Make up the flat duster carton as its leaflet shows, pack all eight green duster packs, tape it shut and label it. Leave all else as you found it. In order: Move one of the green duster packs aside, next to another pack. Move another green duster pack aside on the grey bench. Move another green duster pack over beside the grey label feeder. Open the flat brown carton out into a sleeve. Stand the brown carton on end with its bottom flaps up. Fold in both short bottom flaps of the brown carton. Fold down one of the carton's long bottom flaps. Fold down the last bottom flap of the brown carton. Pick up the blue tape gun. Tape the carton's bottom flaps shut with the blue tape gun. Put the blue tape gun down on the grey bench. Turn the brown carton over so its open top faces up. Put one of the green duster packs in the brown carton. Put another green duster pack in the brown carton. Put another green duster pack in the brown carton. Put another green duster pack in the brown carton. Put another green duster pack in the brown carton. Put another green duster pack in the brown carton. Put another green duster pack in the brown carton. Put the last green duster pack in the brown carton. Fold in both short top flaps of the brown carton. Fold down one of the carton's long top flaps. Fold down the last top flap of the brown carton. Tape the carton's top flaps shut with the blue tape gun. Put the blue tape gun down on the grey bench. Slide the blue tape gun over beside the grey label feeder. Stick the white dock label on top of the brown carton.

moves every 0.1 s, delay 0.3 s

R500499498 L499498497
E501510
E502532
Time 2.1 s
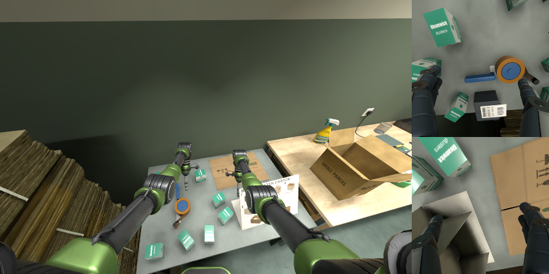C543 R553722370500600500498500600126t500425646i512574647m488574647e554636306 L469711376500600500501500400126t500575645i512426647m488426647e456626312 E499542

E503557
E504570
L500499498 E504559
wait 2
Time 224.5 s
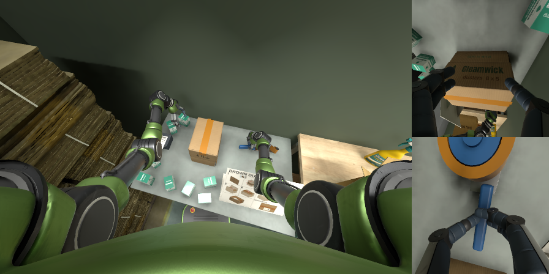C561 R586743370503600501526500403000t500491642i512500640m488517647e566650277 L458695395533591474540512591085t500551645i512449647m488449647e440632307 E500560

Ri500495498m500472488
hold
hold
hold
hold
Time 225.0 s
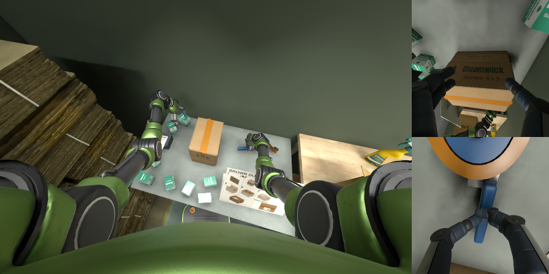C561 R584748371501600501525501403000t500494641i512500640m488521648e567648282 L458695395533591474540511591085t500551645i512449647m488449647e440631308 E500560

hold
hold
hold
hold
hold
hold
hold
hold
hold
hold
hold
Rt500512494m500471487
hold
hold
hold
hold
hold
hold
hold
hold
hold
hold
hold
hold
hold
hold
hold
hold
hold
hold
hold
Rt500511495i500496499m500470486
hold
hold
hold
hold
hold
hold
hold
hold
hold
hold
hold
hold
hold
hold
hold
hold
Rt500510496
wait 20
Rt500510497m500470485
hold
hold
Rt500515492i500495498m500475490
hold
hold
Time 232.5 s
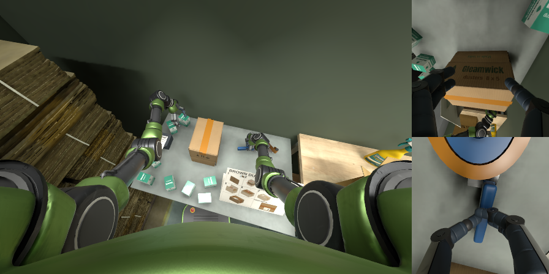C561 R584748371500600501526500403000t500494642i512500641m488518647e567648282 L458695396533591474540511591085t500551645i512449647m488449647e440631308 E500560

hold
R500506497
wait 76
R500505497t500514492i500496498m500479493
R500504497t500504497i500506502m500487496
R500502497t500487502i500517505m500502500
R500500497t500479503i500523505m500510500
R500495498t500478504i500525506m500513501
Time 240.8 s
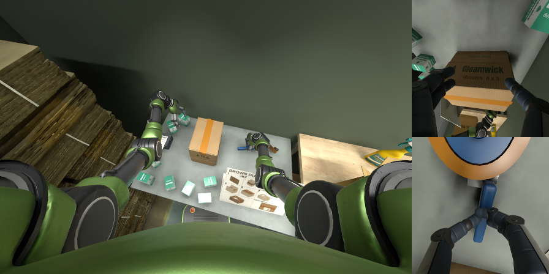C561 R584748371500600500525500403000t500493642i512500641m488517646e568647283 L458695396533591474540511591085t500551645i512449647m488449647e440631308 E500560

R499489496t500487502i500528506m500512501
R499476495i500531505
R500464498501499498500t500498500i500529503m500502500
R508458512508492488500t500494500i500514501m500503500
R515460527514484477500i500499500
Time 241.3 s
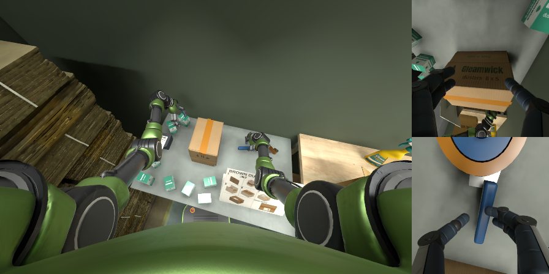C561 R584746370500600500526500403032t500472646i512515643m488528647e567648280 L458695395533591474540512591085t500551645i512449647m488449647e440631307 E500560

R521461538519477466500i500493500
R524459542520474459500
R524454542520473454500
R522451538518474454500
R515462526513481466500
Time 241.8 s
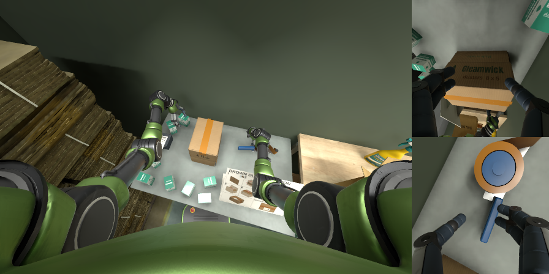C561 R589731378523596516542505410051t500466646i512536647m488532647e563651274 L458695395533591474540512591085t500551645i512449647m488449647e440632307 E500560

R508477514508489480500
hold
hold
hold
hold
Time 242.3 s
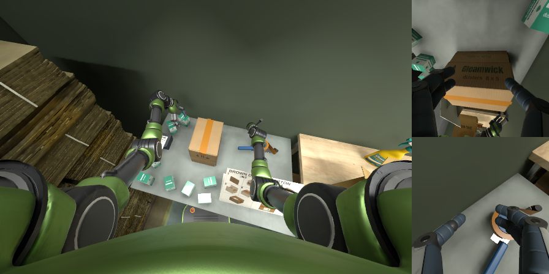C561 R597716391555571543565495425050t500466646i512534647m488532647e561652271 L458695395533591474540512591085t500551645i512449647m488449647e440632307 E500560

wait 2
R500498499
R502495501502500498500
R505489504506500494500
R509479509511500488500
R513467513517499481500
R515454514523499475500
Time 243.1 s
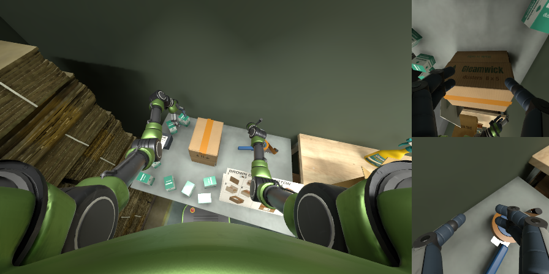C561 R597715391556570544566495425050t500466646i512534647m488532647e561652271 L458695395533591474540512591085t500551645i512449647m488449647e440632307 E500560

R514442512527500471500
R511433506530501468500
R506429500530501467500
R501429493529502468500
R496436487526503471500
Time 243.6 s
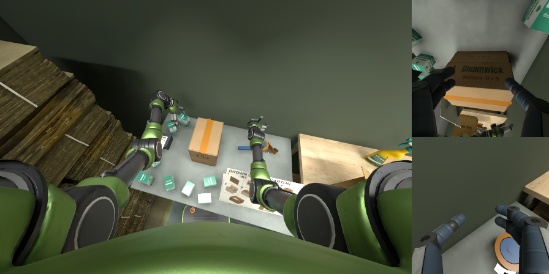C561 R601704396568547556566495425050t500466646i512534647m488532647e560653269 L458695395533591474540512591085t500551645i512449647m488449647e440632307 E500560

R494447485522503476500
R494461487516502482500
R496476491510502489500
hold
hold
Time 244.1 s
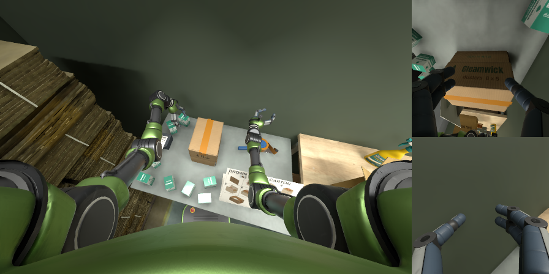C561 R603677395578493562562498422050t500466646i512534647m488532647e559654265 L458695395533591474540512591085t500551645i512449647m488449647e440632307 E500560

R500498498
hold
hold
hold
hold
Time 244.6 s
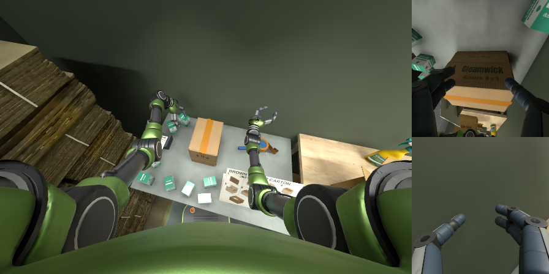C561 R602669393577476559560499420050t500466646i512534647m488532647e558654264 L458695395533591474540512591085t500551645i512449647m488449647e440631307 E500560

R501500499
hold
hold
R501499498
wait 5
R493484498500500483500
R485469497500500465500
R474459496499500450500
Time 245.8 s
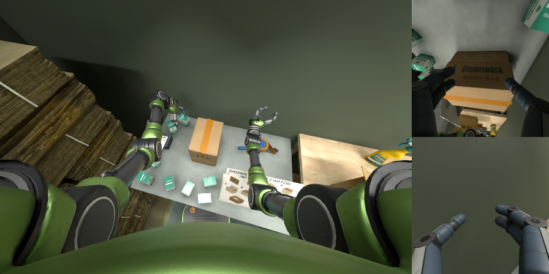C561 R603669393577476559560499420050t500466646i512534647m488532647e558654264 L458695395533591474540512591085t500551645i512449647m488449647e440632307 E500560

R465459496499500444500
R456464496499500442500
R450471497500500441500
R445479496501499441500
R443487496501499441500
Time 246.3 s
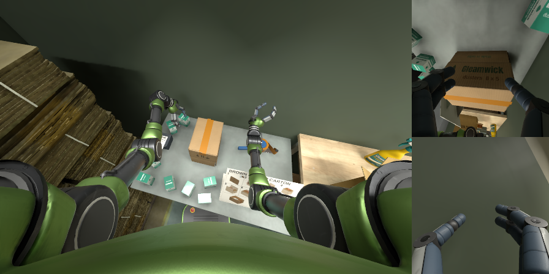C561 R594656392556442559552468420050t500466646i512534647m488532647e559654264 L458695395533591474540512591085t500551645i512449647m488449647e440631307 E500560

R441497494502498441500
R440505493503498441500
R441515491504497442500
R443523490505496442500
R447532488505495442500
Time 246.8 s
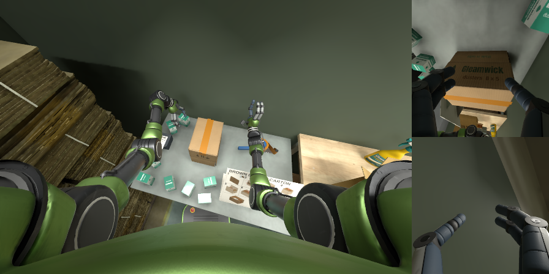C561 R574649391504420559518442420050t500466646i512534647m488532647e559654264 L458695395533591474540512591085t500551645i512449647m488449647e440631307 E500560

R452539487506494442500
R459547485507493442500
R465553483508492442500
R475559482508491442500
R483563480509490443500
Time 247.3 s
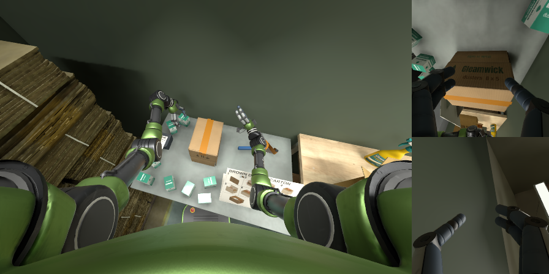C561 R548661387437443552474452416050t500466646i512534647m488532647e560654263 L458695395533591474540512591085t500551645i512449647m488449647e440632307 E500560

R494566479509488443500
R503567478509487443500
R514566477509485443500
R524565476508484444500
R535562476508482445500
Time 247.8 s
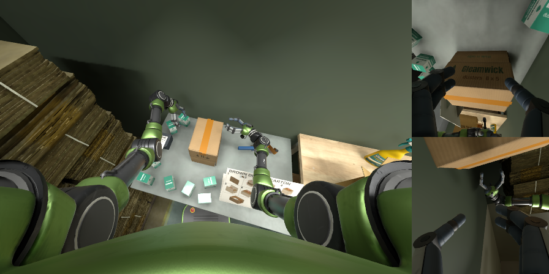C561 R539686379408501538462489408050t500466646i512534647m488532647e561654263 L458695395533591474540512591085t500551645i512449647m488449647e440632307 E500560

R544557476507481446500
R546548479506481452500
R544537483505484460500
R531523488503489473500
hold
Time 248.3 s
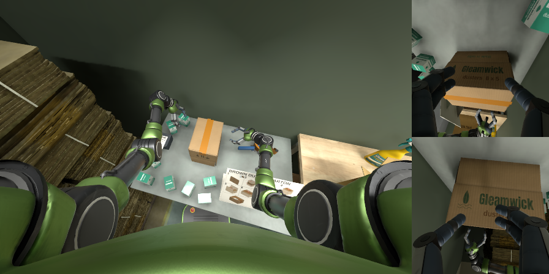C561 R548710371422558524485519403050t500466646i512534647m488532647e562654263 L458695395533591474540512591085t500551645i512449647m488449647e440632307 E500560

hold
hold
hold
hold
hold
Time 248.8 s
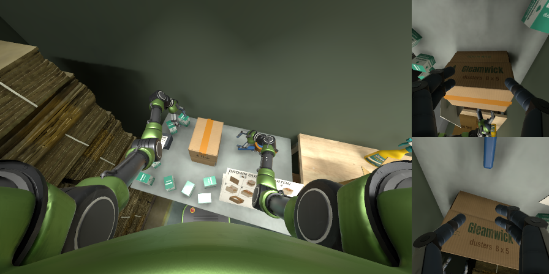C561 R561721367445582517507525403050t500466646i512534647m488532647e563654262 L458695395533591474540512591085t500551645i512449647m488449647e439631307 E500560

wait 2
B501501499
B505508495
B513520489
B522533482
B529542476
B532547474
B532547474
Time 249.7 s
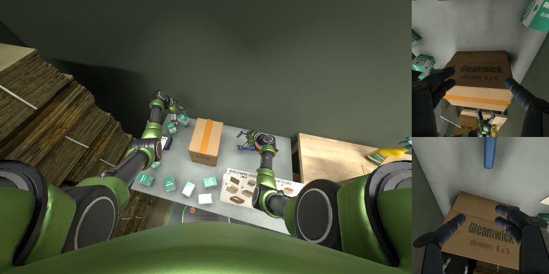C561 R559721368445582517507525403050t500466646i512534647m488532647e560654264 L457694396532591475540511591085t500551645i512449647m488449647e437631309 E500560

B528542477
B521532481
B513519488
hold
hold
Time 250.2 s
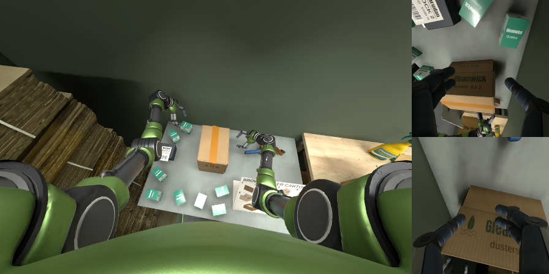C561 R562721366446583516507524403050t500466646i512534647m488532647e565654261 L459696395533591474540512591085t500551645i512449647m488449647e442631306 E500560

hold
hold
hold
hold
hold
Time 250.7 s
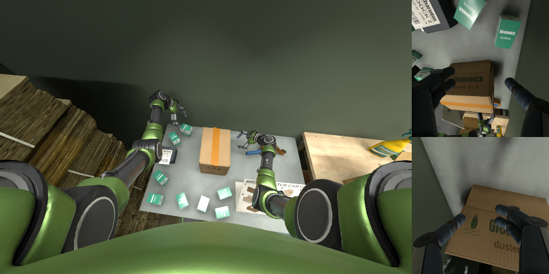C561 R560721366445582517507525403050t500466646i512534647m488532647e562654262 L458694395532591474540511591085t500551645i512449647m488449647e439632307 E500560

hold
hold
hold
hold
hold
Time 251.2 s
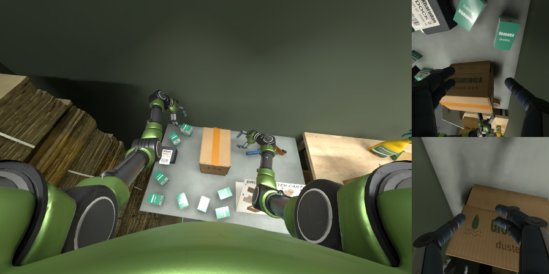C561 R561721366446582517507524403050t500466646i512534647m488532647e563654262 L458695395533591474540512591085t500551645i512449647m488449647e440631307 E500560

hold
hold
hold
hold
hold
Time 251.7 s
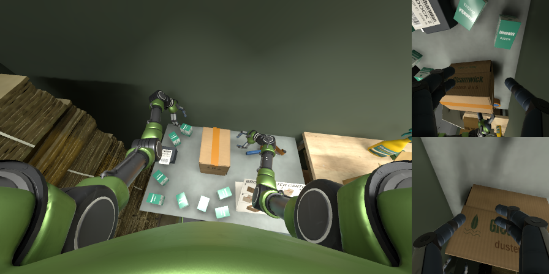C561 R561721367445582517507524403050t500466646i512534647m488532647e563654262 L458695395533591474540512591085t500551645i512449647m488449647e439631307 E500560

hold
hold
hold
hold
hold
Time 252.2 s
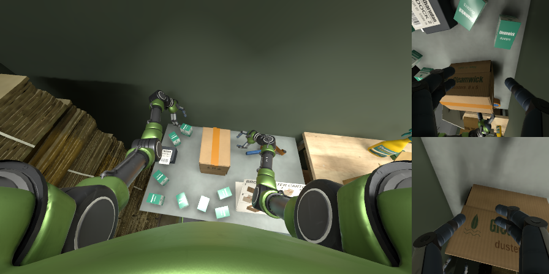C561 R561721367445582517507524403050t500466646i512534647m488532647e563654262 L458695395533591474540512591085t500551645i512449647m488449647e439632307 E500560

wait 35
R496503488 L509494500507511498500t500493500i500507500m500507500
R492506476499500500500 L517490502514522497500t500488500i500512500m500512500
R487510463498500501500 L518491505523534499500t500488500i500512500m500512500
R484510456498500501500 L511497509530540504500t500488500i500512500m500512500
R484510456498500501500 L496508514535542511500t500496500i500503500m500503500
R486508462 L481517518538541517500t500488498i500509499m500509499
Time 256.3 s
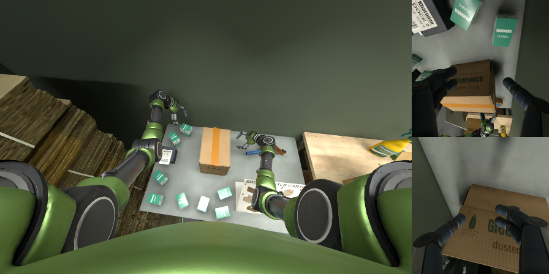C561 R560722364445582516507524403050t500466646i512534647m488532647e562655260 L460694395532592476548506588074t500546646i512455647m488455647e440632307 E500560

R491505474 L465524522539538524500t500498500i500502500m500502500
R495502486499500500500 L454527523539536529500t500489498i500509499m500509499
L447527522537534534500t500503501i500500501m500500501
L443525520535533538500
L442522517532533541500t500505501i500498500
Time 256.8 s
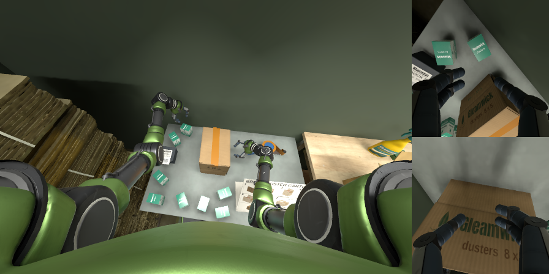C561 R554725349445582515507522403050t500466646i512534647m488532647e557657247 L457697402512599507587486548047t500532645i512467646m488467646e441635304 E500560

L443518513529533543500i500499500m500499500
L447514510527533544500
L451511506525533545500
L458508503522533547500
L465505499520533548500
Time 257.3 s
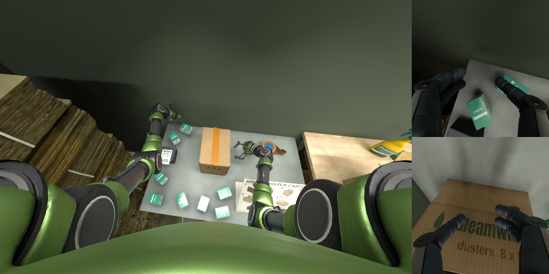C561 R554726348445582514507521403050t500466646i512534647m488532647e556657246 L435707411479582554597522505049t500534645i512468647m488467647e439640296 E500560

L473504495518533548500
L481503492516534548500
L488503489515534549500
L493501487515533550500
L496500482517529550500
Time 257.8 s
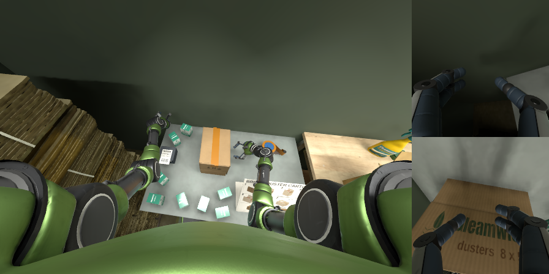C561 R554725348445582514507521403050t500466646i512534647m488532647e556657246 L418710414472543586562576482049t500534645i512467647m488467647e437645288 E500560

L495495477521523549500
L492480471529511542500
L489462467539501534500
L499446464545499530500
L515439465544503531500
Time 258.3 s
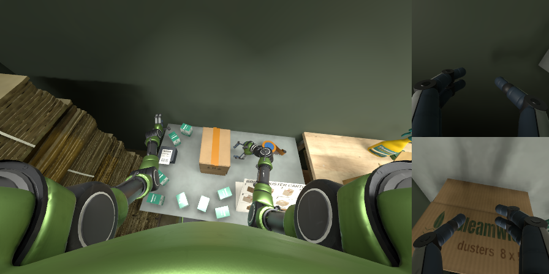C561 R554726348445582514507521403050t500466646i512534647m488532647e556657246 L414709410494509599494599490049t500534645i512467647m488467647e436649280 E500560

L537450471535511537500
L557467478524518544500
L571487482515523550500
L578502482510526553500
L579514479508527553500
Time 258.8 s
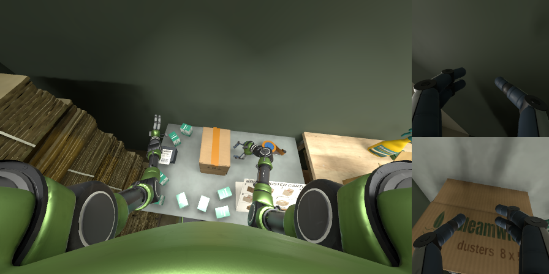C561 R554725348445582514507521403050t500466646i512534647m488532647e557657246 L415693399504462592455582536049t500534645i512467647m488467647e438653270 E500560

L577523474508529553500
L574532468509530552500
L569538463509532551500
L563545457510534550500
L556549452511536549500
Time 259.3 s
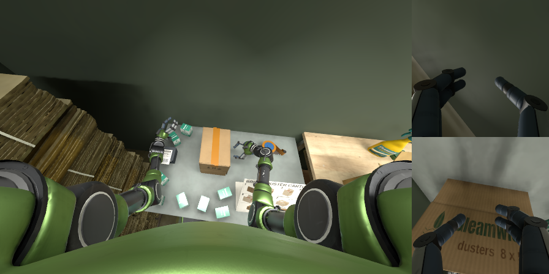C561 R554726348445582514507521403050t500466646i512534647m488532647e556657246 L446691390563470572433526569049t500534645i512467647m488467647e439653268 E500560

L546553446511538547500
L537554443511539544500
L526550447510537538500
L516542454508532531500
L508528469505522521500
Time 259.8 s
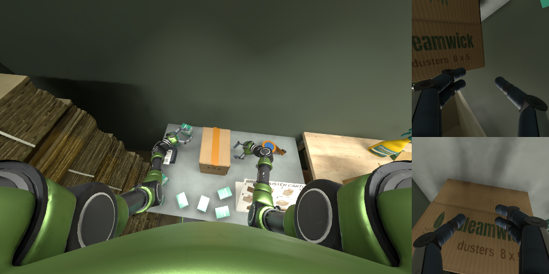C561 R554726348445582514507521403050t500466646i512534647m488532647e556657246 L472709372592518534470479593049t500534645i512467647m488467647e440653267 E500560

hold
hold
hold
hold
hold
